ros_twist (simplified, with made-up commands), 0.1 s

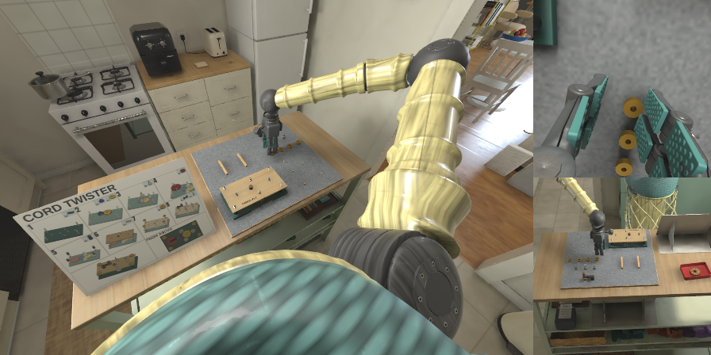R 671 -472 983, -1 1 -100, 96 -27 -1, 42. Base. Head -36 50. Camera 113 -47 1593, 52 -38 -76, -59 -81 0

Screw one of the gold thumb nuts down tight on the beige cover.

twist: {linear: {x: 0.053, y: -0.078, z: -0.039}, angular: {x: 0.03, y: 0.03, z: 0.55}}
gripper: {position: 0.042}
cmd_vel: {linear: {x: 0.000, y: 0.000}, angular: {z: 0.00}}
head: {pan: 0.00, tilt: 0.00}
